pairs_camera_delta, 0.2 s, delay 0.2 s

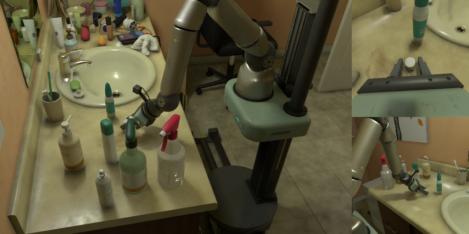R -183 22 1261, -70 35 62, 36 -59 73, 40. Camera 846, 2 -77 -64

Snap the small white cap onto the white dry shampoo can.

position x=+0 y=-5 z=-5 rotation rx=+0.0 ry=-0.1 rz=-0.1 grip=-21
